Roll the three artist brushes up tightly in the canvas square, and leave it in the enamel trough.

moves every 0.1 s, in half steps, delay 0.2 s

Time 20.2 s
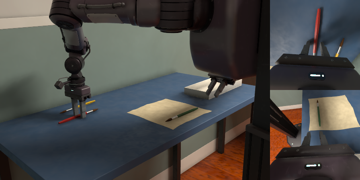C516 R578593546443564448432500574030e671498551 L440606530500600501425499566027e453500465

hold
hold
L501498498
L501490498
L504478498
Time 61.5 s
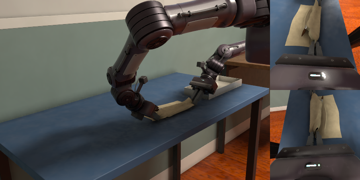C516 R559604551443564448432500574007e670538597 L519604514556564553568501426004e509510424

hold
hold
hold
hold
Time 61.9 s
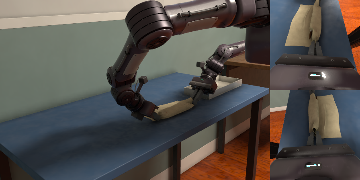C516 R559604551443564448433500574006e670538597 L519604514556564553568501426004e509510424

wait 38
R503502500500500500506
hold
hold
hold
hold
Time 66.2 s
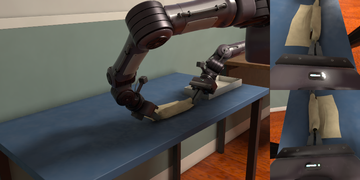C516 R559604551443564448433500574007e670538597 L519604514556564553568501426003e509510423

hold
hold
hold
hold
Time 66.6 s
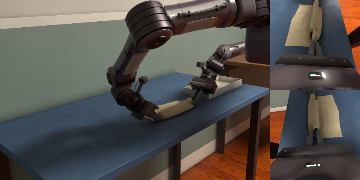C516 R559604551443564448433500574012e670538597 L519604514556564553568501426003e509510423

R507502502
R508502504
R508502504
R508502504
hold
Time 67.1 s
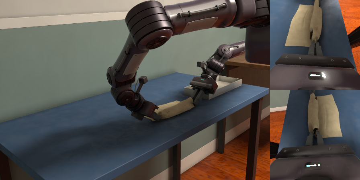C516 R560604552443564448433500574012e671537597 L519604514556564553568501426003e509510423

hold
hold
hold
R503502500502500499494
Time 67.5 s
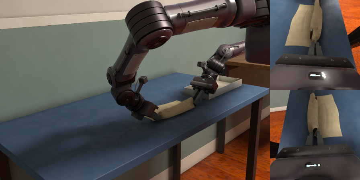C516 R560604552443563448433500574012e671537597 L519604514556564553568501426003e509510424

R503502500502500499494
R504502502502500499494
hold
hold
hold
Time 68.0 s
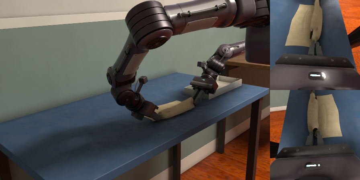C516 R560604552443564448432500574012e671537597 L519604514556564553568501426003e509510424

hold
hold
hold
hold
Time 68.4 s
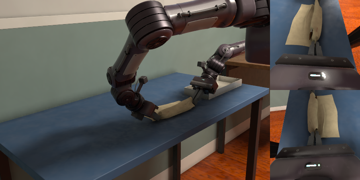C516 R560604552443564448432500574004e671537597 L519604514556564553568501426003e509510424

hold
hold
hold
hold
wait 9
